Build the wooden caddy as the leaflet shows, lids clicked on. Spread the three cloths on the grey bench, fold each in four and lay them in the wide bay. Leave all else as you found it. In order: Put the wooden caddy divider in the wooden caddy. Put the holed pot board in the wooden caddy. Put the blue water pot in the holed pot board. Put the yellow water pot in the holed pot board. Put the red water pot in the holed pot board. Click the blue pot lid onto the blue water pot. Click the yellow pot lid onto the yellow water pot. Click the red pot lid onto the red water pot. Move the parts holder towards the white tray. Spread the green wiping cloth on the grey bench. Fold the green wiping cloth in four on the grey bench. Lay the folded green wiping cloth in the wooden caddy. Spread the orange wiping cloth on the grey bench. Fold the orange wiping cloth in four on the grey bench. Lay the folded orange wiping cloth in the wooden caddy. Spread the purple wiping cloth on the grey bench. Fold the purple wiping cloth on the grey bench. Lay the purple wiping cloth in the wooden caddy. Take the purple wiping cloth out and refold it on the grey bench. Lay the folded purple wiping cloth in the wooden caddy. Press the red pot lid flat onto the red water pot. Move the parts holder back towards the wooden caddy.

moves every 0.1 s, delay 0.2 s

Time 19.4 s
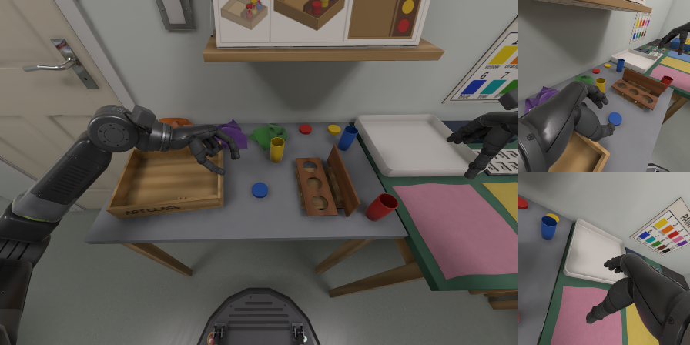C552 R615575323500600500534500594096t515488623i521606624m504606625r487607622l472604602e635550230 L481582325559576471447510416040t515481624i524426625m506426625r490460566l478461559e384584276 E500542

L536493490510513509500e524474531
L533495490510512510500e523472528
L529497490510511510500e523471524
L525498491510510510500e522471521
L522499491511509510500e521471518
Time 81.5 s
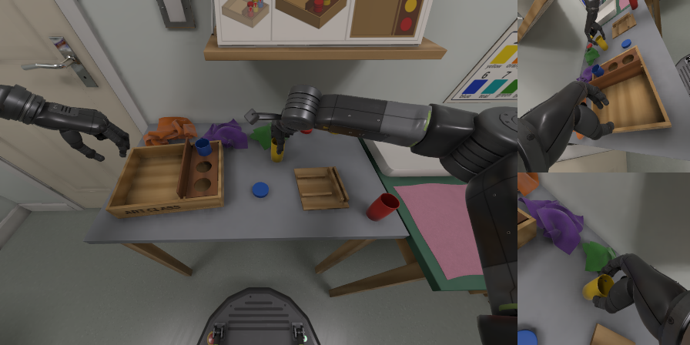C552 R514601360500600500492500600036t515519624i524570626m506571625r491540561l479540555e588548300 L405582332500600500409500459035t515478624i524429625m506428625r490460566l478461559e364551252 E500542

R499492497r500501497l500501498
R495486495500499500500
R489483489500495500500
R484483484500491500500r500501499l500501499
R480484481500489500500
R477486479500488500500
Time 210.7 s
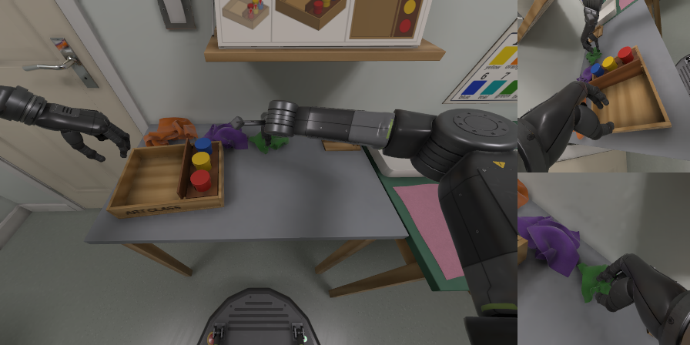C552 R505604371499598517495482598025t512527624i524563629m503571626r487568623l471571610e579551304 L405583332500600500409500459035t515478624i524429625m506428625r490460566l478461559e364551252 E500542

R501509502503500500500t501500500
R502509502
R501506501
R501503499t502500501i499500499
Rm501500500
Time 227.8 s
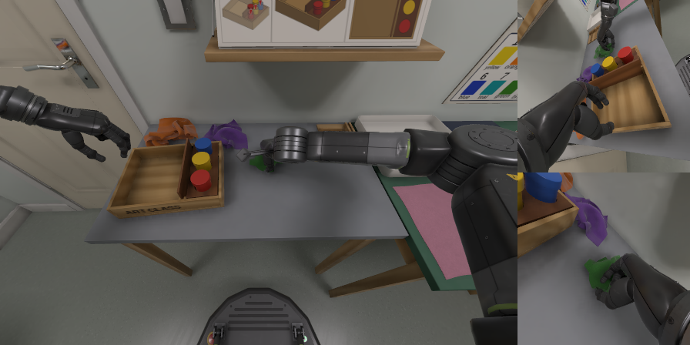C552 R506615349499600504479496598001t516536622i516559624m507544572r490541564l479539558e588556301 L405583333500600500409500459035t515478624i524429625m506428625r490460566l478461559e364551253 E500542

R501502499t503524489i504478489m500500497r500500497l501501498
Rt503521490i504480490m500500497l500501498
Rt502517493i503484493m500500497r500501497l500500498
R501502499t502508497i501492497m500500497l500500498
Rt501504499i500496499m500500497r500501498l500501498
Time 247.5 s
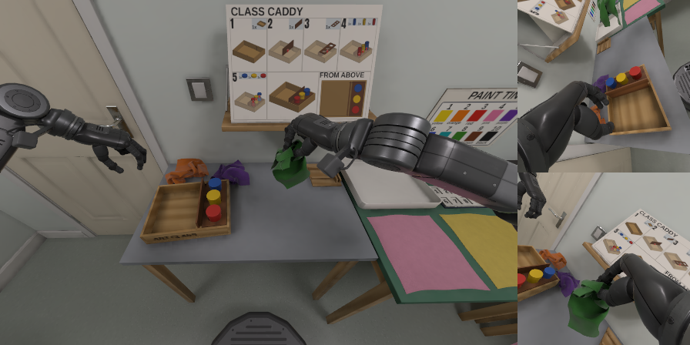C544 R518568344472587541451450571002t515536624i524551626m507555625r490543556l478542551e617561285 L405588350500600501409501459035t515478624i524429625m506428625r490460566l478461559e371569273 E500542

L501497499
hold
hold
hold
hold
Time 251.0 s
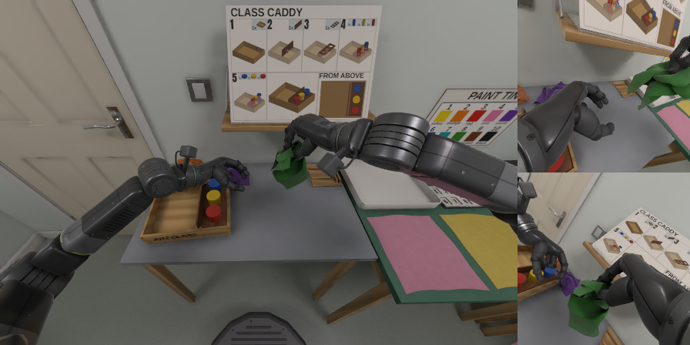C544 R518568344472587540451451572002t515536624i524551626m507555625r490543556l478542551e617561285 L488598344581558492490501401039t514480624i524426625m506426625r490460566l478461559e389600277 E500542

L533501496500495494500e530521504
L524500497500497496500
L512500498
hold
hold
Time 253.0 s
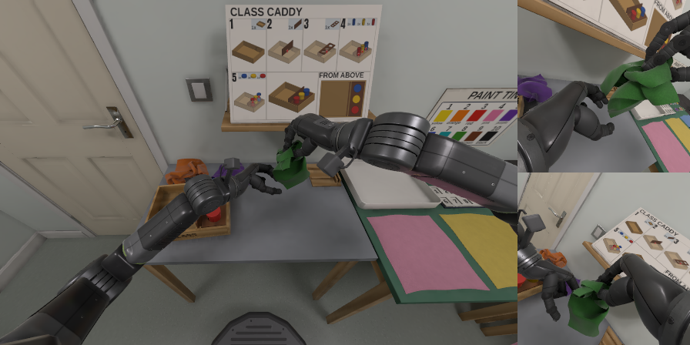C544 R518568344472587540451451572002t515536624i524551626m507555625r490543556l478542551e616561285 L513600343588547499499500400039t514480624i524426625m506426625r490460566l478461559e410613281 E500542

L511502499
L507501499
L504500499
hold
hold
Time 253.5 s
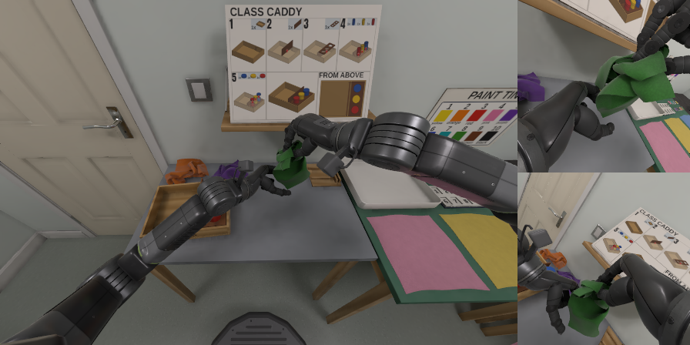C544 R518568344472587540451451572002t515536624i524551626m507555625r490543556l478542551e616561285 L519601343588547499499500400039t514480624i524426625m506426625r490460566l478461559e416615282 E500542

hold
Lt501494500i500504500m500505500
hold
Lt500495500i500504500m500505500
Lt500496500i500504500m500505500
Lt500496500i500504500m500505500
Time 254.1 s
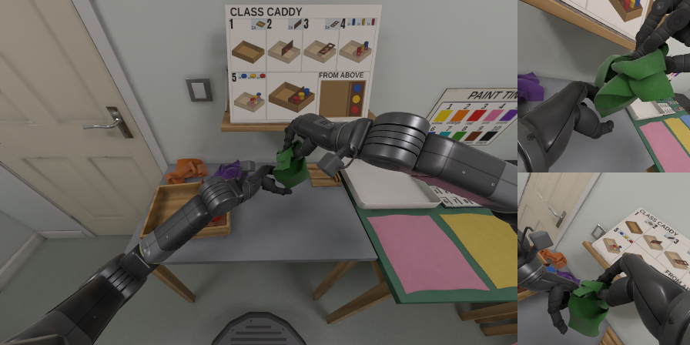C544 R518568344472587540451451572002t515536624i524551626m507555625r490543556l478542551e616561285 L520601343588547499499500400030t515475624i524429625m506430625r490460566l478461559e416616282 E500542

Lt500496500i500504500m500505500
Lt500496500i500504500m500505500
Lt500496500i500504500m500505500
Lt500496500i500504500m500505500
Lt500496500i500504500m500505500
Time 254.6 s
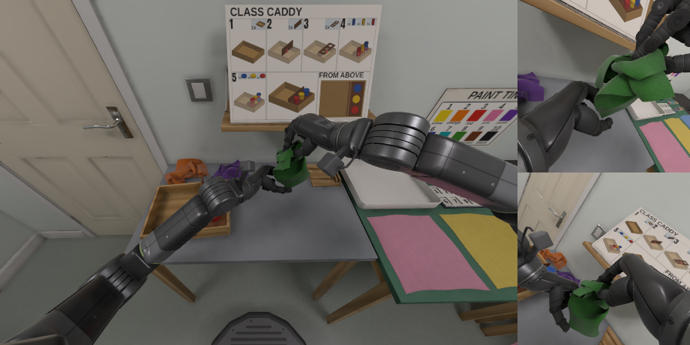C544 R518568344472587540451451572002t515536624i524551626m507555625r490543556l478542551e616561285 L519601343588547499499500400017t515469624i524435625m506438626r490460566l478461559e416616282 E500542

Lt500496500i500504500m500505500
Lt500495500i500504500m500506500
Lt500495500i500504500m500506500
Lt500495500i500505500m500506500
Lt500495500i500505500m500506500
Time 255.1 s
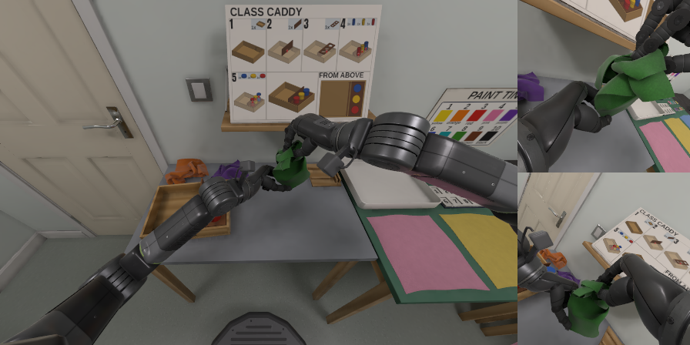C544 R518568344472587540451451572002t515536624i524551626m507555625r490543556l478542551e616561285 L519601343588547499499500400005t515463625i524441625m506445626r490460566l478461559e416616282 E500542

Lt500493499i500505500
Lt500493499i499506500m500505498
Lt500496499i499506499m500504498
Lt500494498m499505497
Lt500489496m499507496r500500499
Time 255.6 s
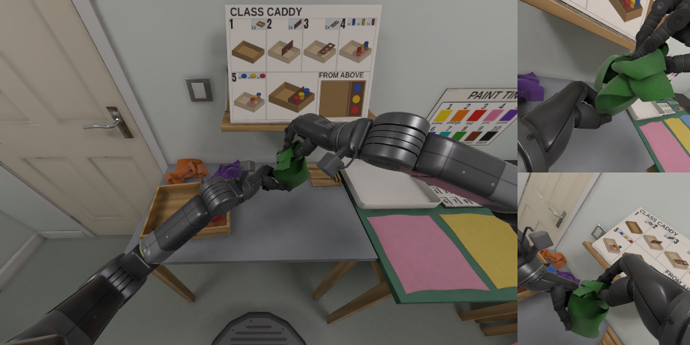C544 R518568344472587540451451572002t515536624i524551626m507555625r490543556l478542551e616561285 L519601343588547499499500400000t516462626i524447626m507449628r490460566l478461559e416616282 E500542

Lt500484495i499503499m499508496r500500497l501500497
Lt500483495
Li499503498r500500497
Lr500500497l501500498
Ll501500498
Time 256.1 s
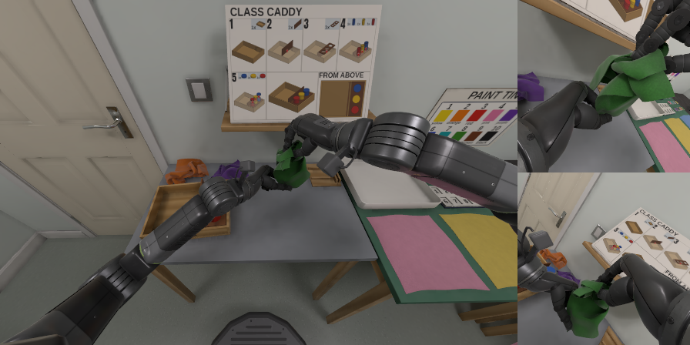C544 R518568344472587540451451572002t515536624i524551626m507555625r490543556l478542551e616561285 L519601343588547499499500400000t516462626i524451625m507452626r490460563l479461557e416616282 E500542

Lr500500497l500500498
Lm499506497l500500498
Lr500499497l500500498
Ll500499498
Lr500499498
Lr500499499l500499499
Lr500499499l500499499
hold
Lr499499499l500499499
L498498499
R501499498 L495496499r500498499
R502499498 L490492499500501501500
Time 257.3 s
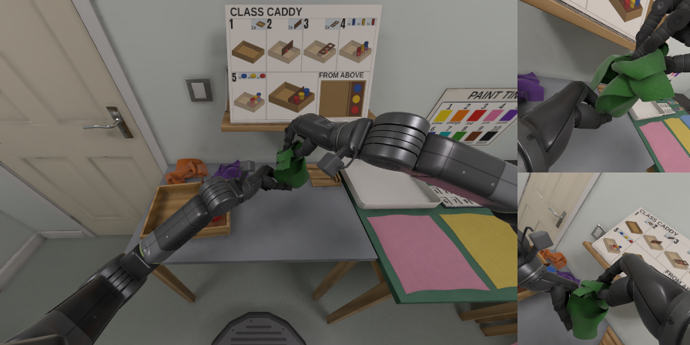C544 R518568344472587540451451572002t515536624i524551626m507555625r490543556l478542551e616561285 L519601343588547499499500400000t516462626i524451625m506453626r490458557l478459551e416616282 E500542

R504500497 L485488499500502503500
R506500497 L481484500500502504500
R507500497 L481482500500502504500
R507500497 L482481499500503504500
R507500496 L484481499501504504500e483480510
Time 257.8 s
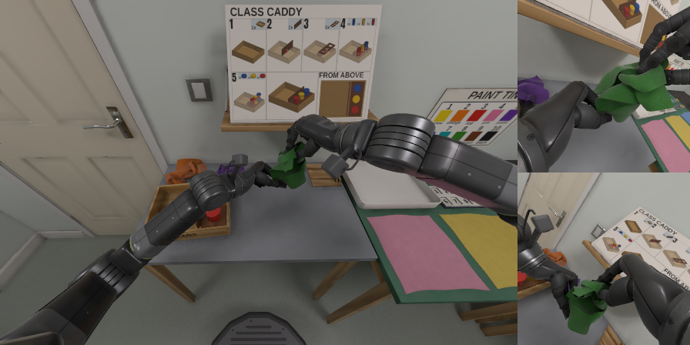C544 R520569343472587540451451572002t515536624i524551626m507555625r490543556l478542551e618561283 L515598343587549498497500400000t516462626i524451625m506453626r490457556l478458551e411612284 E500542

R507500497 L483480499502504505500
R506500497 L485479499502505505500
R507500497 L485477499503505505500
R507499497 L487476499503505505500
R507499497 L489476498503505506500
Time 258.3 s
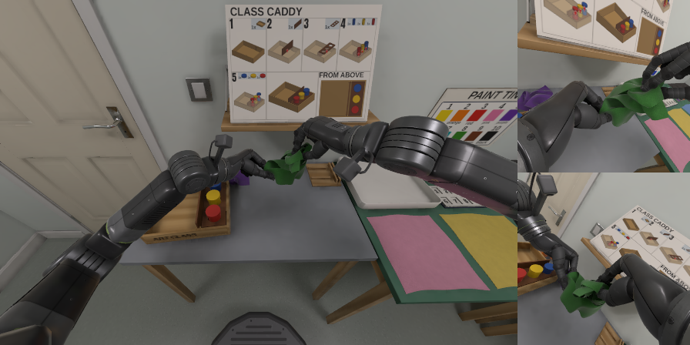C544 R524569342472587540451451572002t515536624i524551626m507555625r490543556l478542551e621561279 L506588343582557493491502400000t516462626i524451625m506453626r490457556l478458551e403602289 E500542

R507500497 L492476498503505506500
R507500497 L494476498504504505500
R507500497 L496475498504504505500
R508500497 L497474497505504506500
R507500497 L498473497505504506500
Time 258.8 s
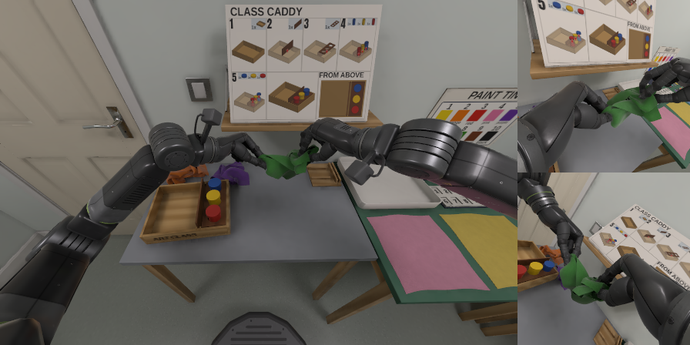C544 R527569341472587540451451572002t515535624i524551626m507555625r490543556l478542551e624561275 L501578343576564490483506402000t516462626i524451625m506453626r490457556l478458551e400592295 E500542

R507500497 L498474497505503505500
R505500497 L498479498504502504500
R504500498 L499485498503502503500
R502499498 L499492498
hold
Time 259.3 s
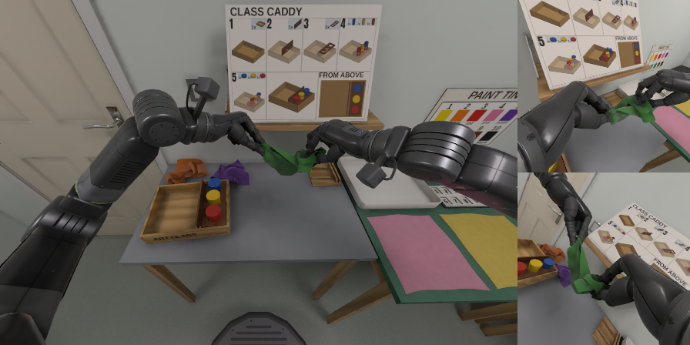C544 R531570340472587540451451572003t515535624i524551626m507555624r490543556l478542551e626560270 L499564342568573492476512404000t516462626i524451625m506453626r490457556l478458551e401582301 E500542

R499499499
hold
hold
hold
hold
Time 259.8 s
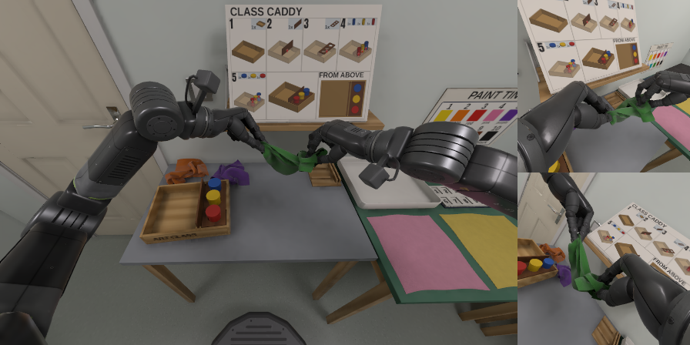C544 R532570340472587540451451572003t515535624i524551626m507555624r490543556l478542551e626560269 L499563342567574492474513404000t516462626i524451625m506453626r490457556l478458551e402580301 E500542

hold
hold
hold
hold
Rt501511497i498494498
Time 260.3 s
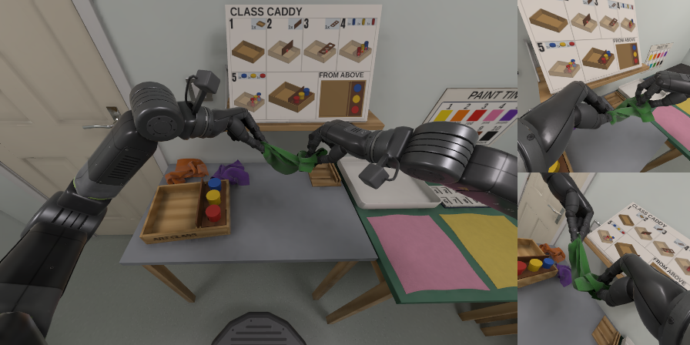C544 R532570340472587540451451572003t515535624i524551626m507555624r490543556l478542551e626560269 L499563342567574492475513404000t516462626i524451625m506453626r490457556l478458551e402580301 E500542

Rt501502499i500504500m500505500r500499502l500499501
Rt500487500i502522502m500518501r500499504l501499503
Rt500478500i501530501m500520501r500498508l501498508
Rt500479500i499522499m500520500l500498505
Ri498512497r500500504l500499502
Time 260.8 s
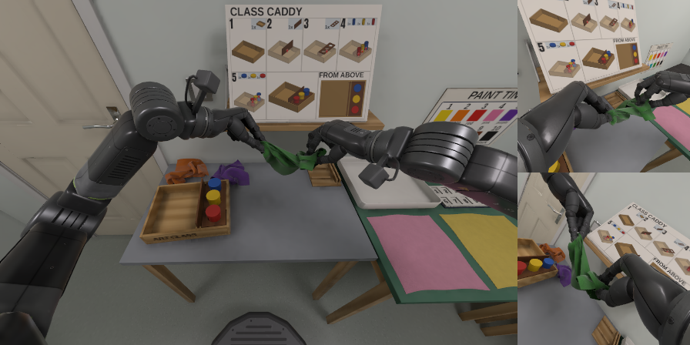C544 R532570340472587540451451572006t515535624i524553627m507558624r490542557l478541551e626560269 L499563342567574492475513404000t516462626i524451625m506453626r490457556l478458551e402580301 E500542

Rr500500502l500500502
Rr500500502
hold
hold
hold
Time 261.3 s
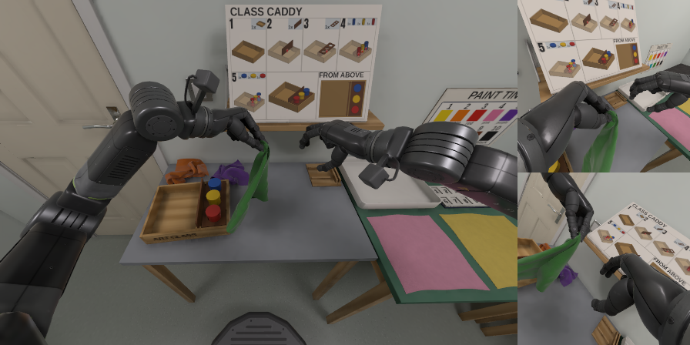C544 R532570340472587540451451572055t515512624i524581625m507582625r490541565l479539559e626560269 L499563342567573492475513404000t516462626i524451625m506453626r490457556l478458551e402580301 E500542

hold
hold
hold
hold
hold
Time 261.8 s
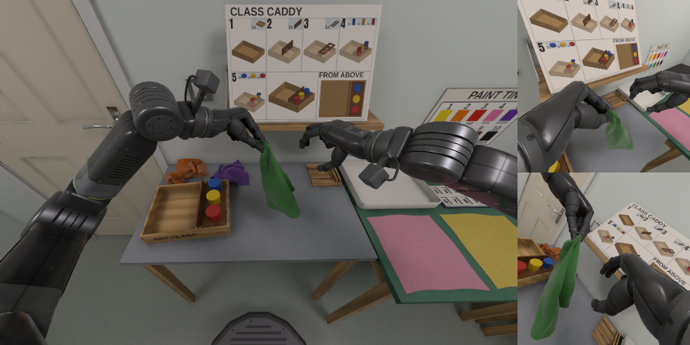C544 R532570340472587540451451572055t515512624i524582625m507582625r490541566l479539559e626560269 L499563342567573492474513404000t516462626i524451625m506453626r490457556l478458551e402580301 E500542

hold
hold
hold
hold
hold
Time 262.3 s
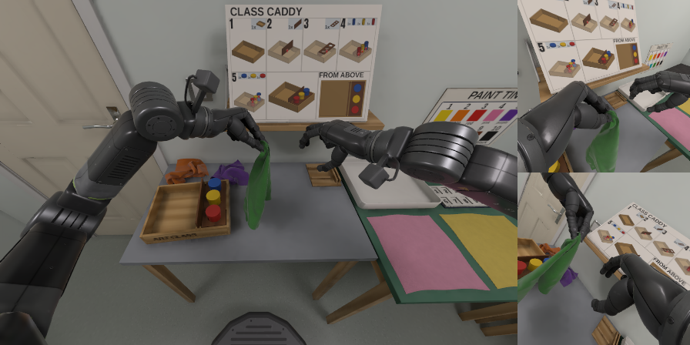C544 R532570340472587540451451572055t515512624i524582625m507582625r490541566l479539559e626560269 L499563342567573492474513404000t516462626i524451625m506453626r490457556l478458551e402580301 E500542

hold
hold
hold
R498499499
hold
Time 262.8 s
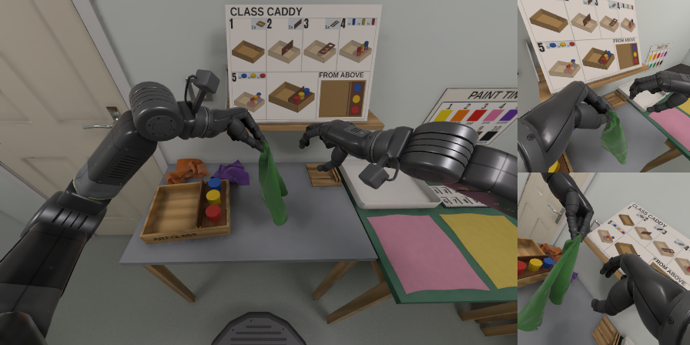C544 R532570340472587540451451572055t515512624i524582625m507582625r490541566l479539559e626560269 L499563342567573492474513404000t516462626i524451625m506453626r490457556l478458551e402580301 E500542

hold
hold
hold
hold
hold
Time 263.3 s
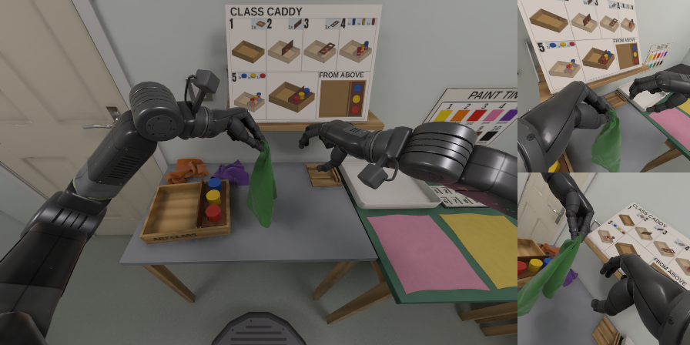C544 R532570340472587540451451572055t515512624i524582625m507582625r490541566l479539559e626560270 L499563342567573492474513404000t516462626i524451625m506453626r490457556l478458551e402580301 E500542

R509497497498501500500
R520495495495502501500
R527494495492504502500
R527497495490505504500
R522501498488505506500
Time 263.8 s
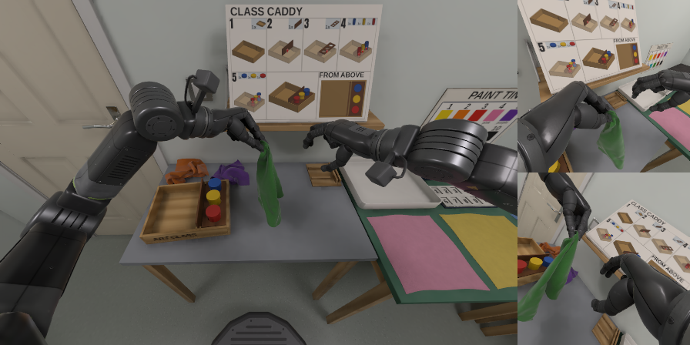C544 R536569339472588538452453574055t515512624i524582625m507582625r490541566l479539559e628559266 L499563342567573492474513404000t516462626i524451625m506453626r490457556l478458551e402580301 E500542

R516506500488505507500
R512511501487505508500 L499499500
R511515502487505508500
R509517502488506508500
R507519502488506508500
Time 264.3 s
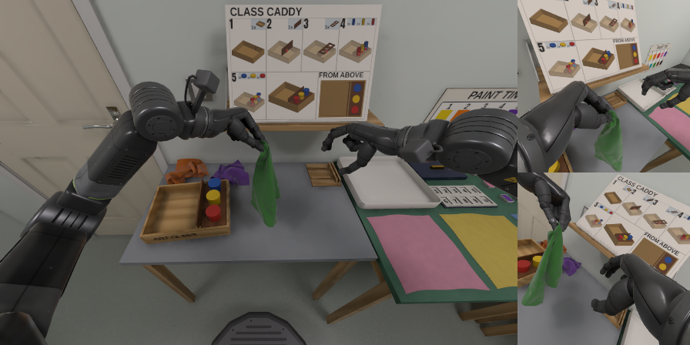C544 R546572338465591522463465586055t515512624i524582625m507582625r490541566l479539559e631557258 L499563342567573492475513404000t516462626i524451625m506453626r490457556l478458551e401580301 E500542

R505519501488506508500
R504518501488506509500
R502517501490506510500
R501516500492507511500
R500516499493508511500
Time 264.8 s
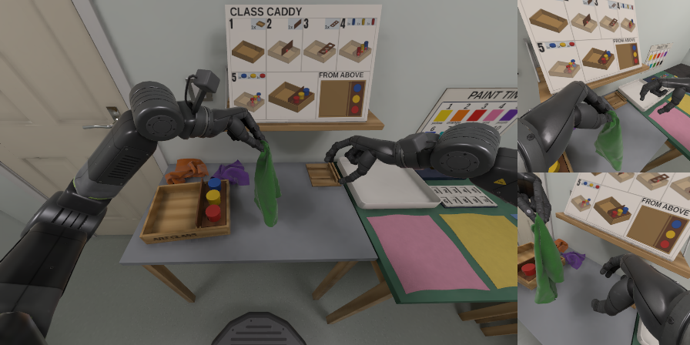C544 R550581338452588507477480595055t515512624i524582625m507582625r490541566l479539559e632559256 L499563342567573492474513404000t516462626i524451625m506453626r490457556l478458551e402580301 E500542

R500516499494509511500
R499517499494509511500
R498516499494509511500
R496517499494509512500
R496516500494508511500
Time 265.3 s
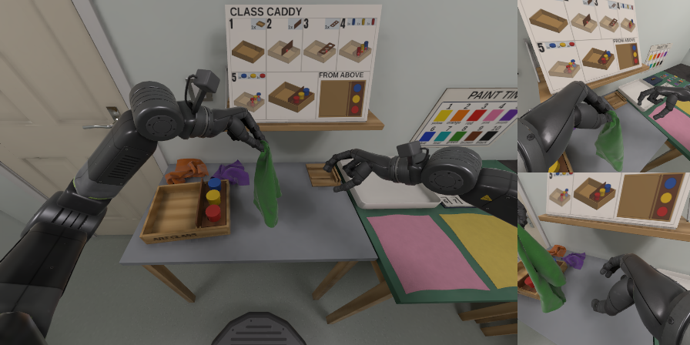C544 R550590338436577504494490599055t515512624i524582625m507582625r490541566l479539559e632560252 L499563342567573492474513404000t516462626i524451625m506453626r490457556l478458551e401580301 E500542

R496513499495506509500
R496509499497505506500
R497504499498503503500
hold
hold
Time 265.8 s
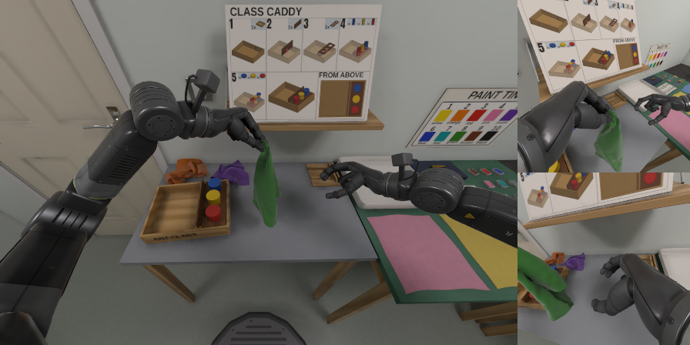C544 R548597338424565507508499600055t515512624i524582625m507582625r490541566l479539559e633562250 L499563342567573492474513404000t516462626i524451625m506453626r490457556l478458551e401580301 E500542

hold
hold
hold
hold
hold
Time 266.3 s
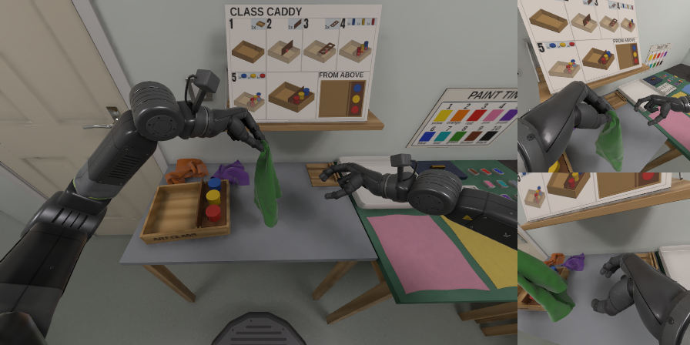C544 R548597339424564507509500600055t515512624i524582625m507582625r490541566l479539559e633562251 L499563342567573492474513404000t516462626i524451625m506453626r490457556l478458551e402580301 E500542

hold
hold
hold
hold
hold
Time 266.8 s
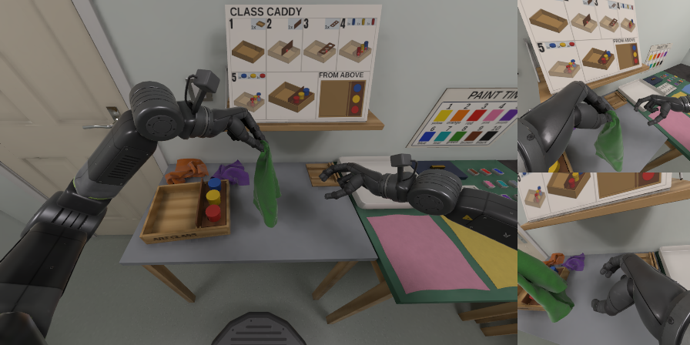C544 R548597339424564507509500600055t515512624i524582625m507582625r490541566l479539559e633562251 L499563342567573492474513404000t516462626i524451625m506453626r490457556l478458551e402580301 E500542

hold
hold
hold
hold
hold
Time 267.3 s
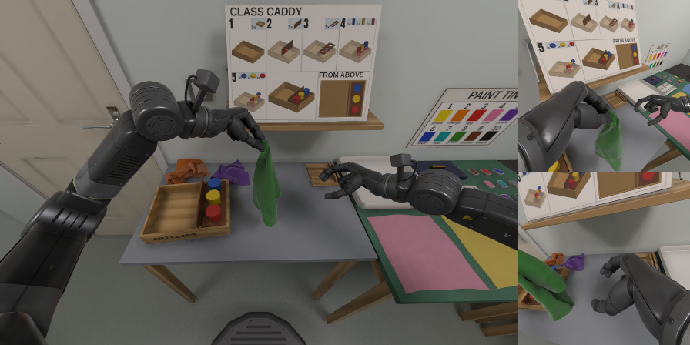C544 R548597339424564507509500600055t515512624i524582625m507582625r490541566l479539559e633562251 L499563342567573492474513404000t516462626i524451625m506453626r490457556l478458551e402580301 E500542

hold
hold
hold
hold
hold
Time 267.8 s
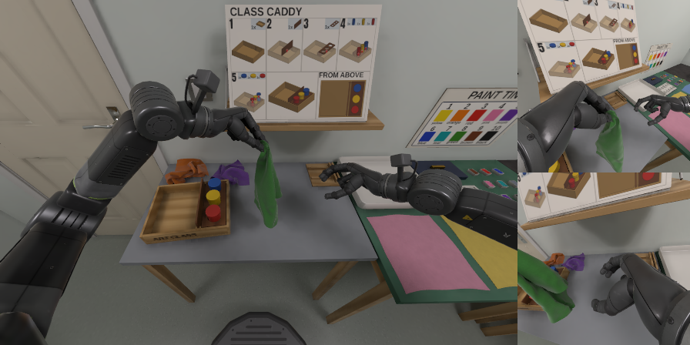C544 R548597339424564507509500600055t515512624i524582625m507582625r490541566l479539559e633562251 L499563342567573492474513404000t516461626i524451625m506453626r490457556l478458551e402580301 E500542

hold
hold
hold
hold
hold
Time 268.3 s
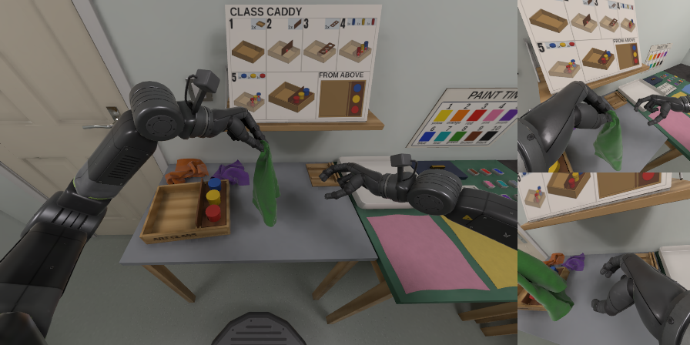C544 R548597339424564507509500600055t515512624i524582625m507582625r490541566l479539559e633562251 L499563342567573492474513404000t516461626i524451625m506453626r490457556l478458551e402580301 E500542

hold
hold
hold
hold
hold
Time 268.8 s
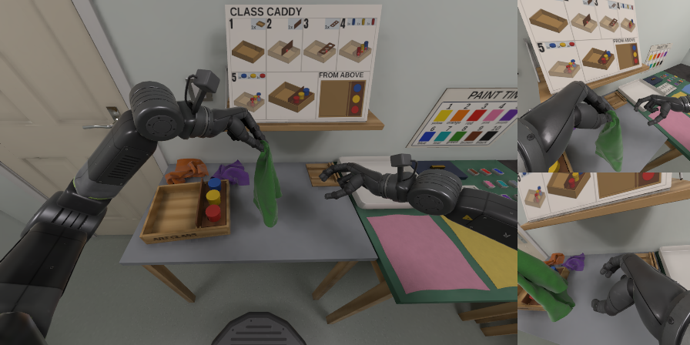C544 R548597339424564507509500600055t515512624i524582625m507582625r490541566l479539559e633562251 L499563342567573492474513404000t516461626i524451625m506453626r490457556l478458551e402580301 E500542

hold
hold
hold
hold
hold
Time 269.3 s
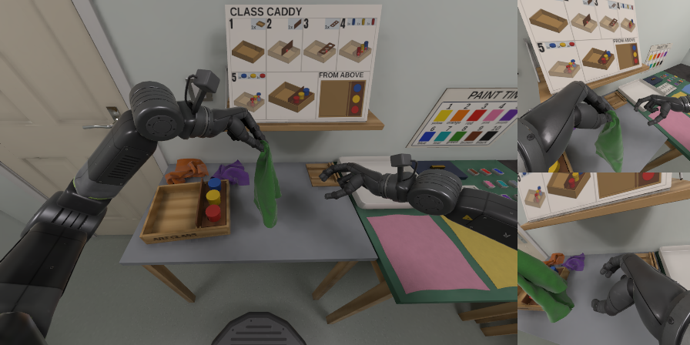C544 R548597339424564507509500600055t515512624i524582625m507582625r490541566l479539559e633562251 L499563342567573492474513404000t516461626i524451625m506453626r490457556l478458551e402580301 E500542

hold
hold
hold
L499499499503502500500
L499499499505505501500
L498499499506508501500
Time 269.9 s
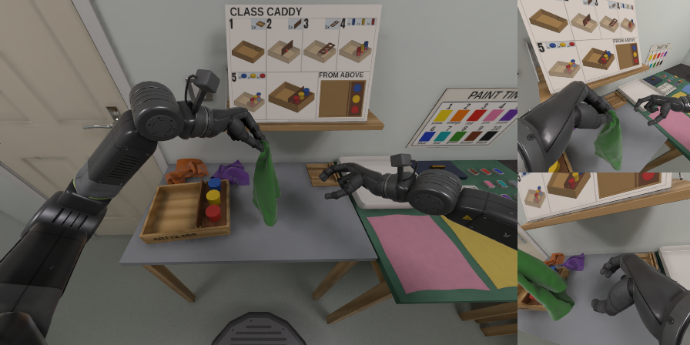C544 R548597339424564507509500600055t515512624i524582625m507582625r490541566l479539559e633562251 L499563342567573492474513404000t516461626i524451625m506453626r490457556l478458551e402580301 E500542

L499498499507510502500
L499499498509512502500
L499498498509512502500
L499499498509511501500
L499498498509511501500
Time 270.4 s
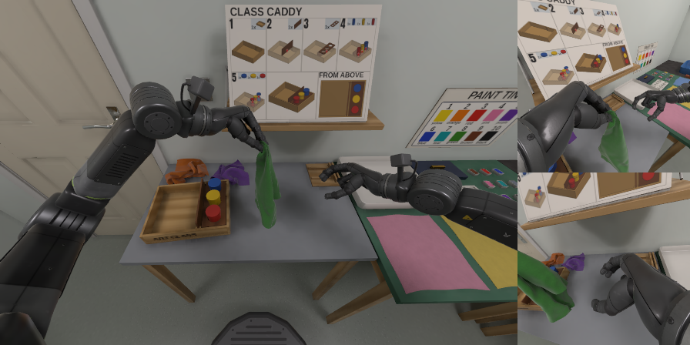C544 R548597339424564507509500600055t515512624i524582625m507582625r490541566l479539559e633562251 L499562341564576491460523411000t515461626i524451625m506453626r490457556l478458551e401581301 E500542

L499499498508511502500
L499499499508511502500
L500498499509511502500
L499498498509511502500
L499498497509512502500
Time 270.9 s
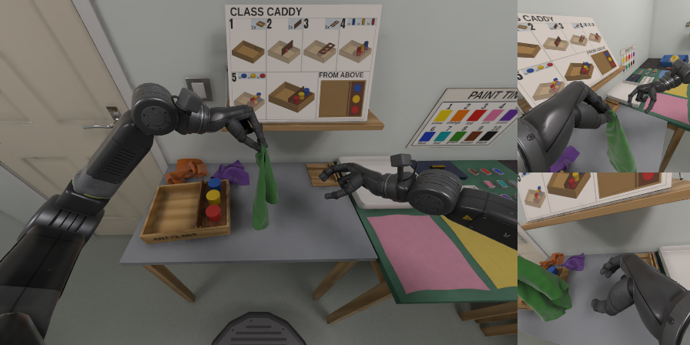C544 R548597339424564507509500600055t515512624i524582625m507582625r490541566l479539559e633562251 L499563341560579491444533424000t515461626i524451625m506453626r490457556l478458551e400581300 E500542

L499499498508512502500
L500499498508511502500
L499499498508511502500
L499499498509512502500
L499499498509511501500
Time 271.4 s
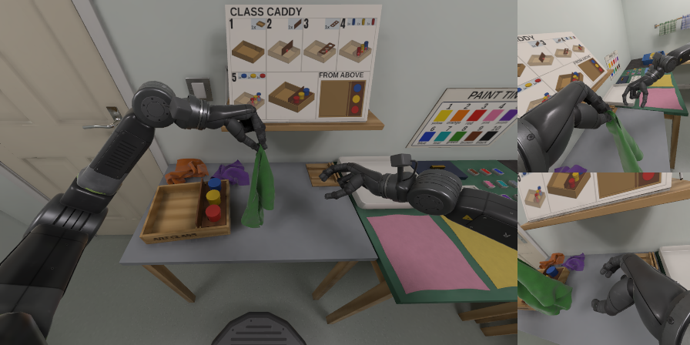C544 R548597339424564507509500600055t515512624i524582625m507582625r490541566l479539559e633562251 L499562340555583492428542445000t515461626i524451625m506453626r490457556l478458551e402581301 E500542

L499499498508511501500
L499499498508511502500
L499498498509512502500
L499499497509511502500
L499499497508511502500
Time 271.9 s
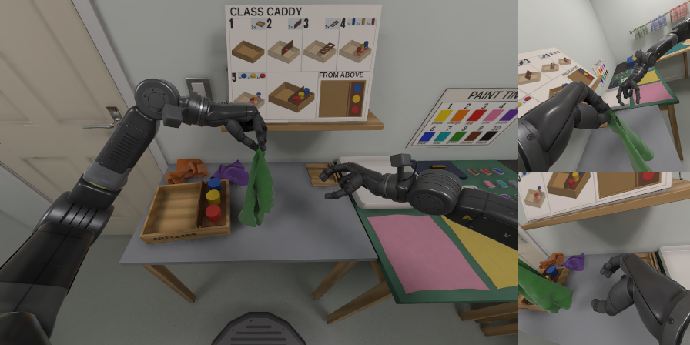C544 R548597339424564507509500600055t515512624i524582625m507582625r490541566l479539559e633562251 L499562340551586494418546468000t515461626i524451625m506452626r490457556l478458551e405581303 E500542

L499499498508511502500
L499499498509511502500
L499499498509511502500
L499499497509512502500
L499499497508512502500
